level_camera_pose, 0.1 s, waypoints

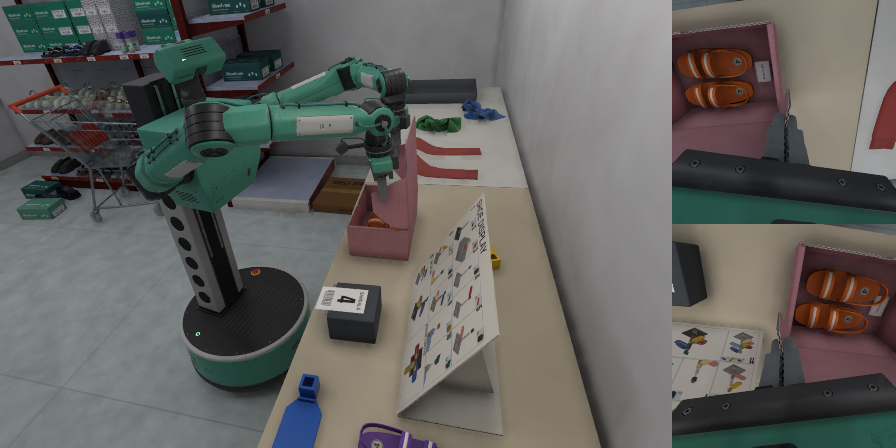R 76 525 904, 5 100 -1, -5 1 100, 2. L 145 518 1169, 5 100 -2, 52 -1 85, 2. Base. Camera 1524, -5 55 83, 100 9 0
R519631476505600499495501600002 L536629542505600498552499585002 B500500500

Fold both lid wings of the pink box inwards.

R516633481515599497521499598000 L532631540514599495527501596000 B500501500
